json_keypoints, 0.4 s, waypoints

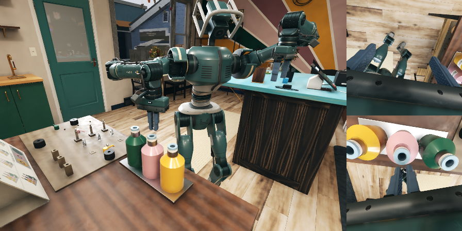R 396 -398 1016, 0 0 -100, -57 -82 0, 10. L 401 142 1194, 0 0 -100, 47 -88 0, 110. Base. Camera 984 -482 1307, -89 25 -38, 26 97 2
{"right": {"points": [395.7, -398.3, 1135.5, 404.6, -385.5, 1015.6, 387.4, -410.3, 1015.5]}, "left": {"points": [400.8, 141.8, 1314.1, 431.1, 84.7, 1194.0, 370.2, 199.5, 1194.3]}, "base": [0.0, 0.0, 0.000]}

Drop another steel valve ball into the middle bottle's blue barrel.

{"right": {"points": [411.8, -408.7, 1129.5, 417.6, -400.2, 1009.6, 406.0, -416.5, 1009.5]}, "left": {"points": [400.8, 142.0, 1313.1, 431.3, 84.8, 1193.1, 369.9, 199.4, 1193.2]}, "base": [-0.6, -0.4, 0.001]}
